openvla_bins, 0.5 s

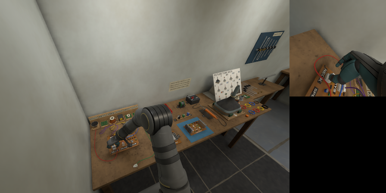R -203 328 749, -9 71 69, -97 11 -24, 17, tips 13 19 104, 13 60 105, 5 36 63. Base. Camera 1544, 0 -81 -59

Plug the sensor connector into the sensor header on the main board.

171 137 110 66 170 191 53 128 128 128 128 128 128 128 128 127 128 128 128
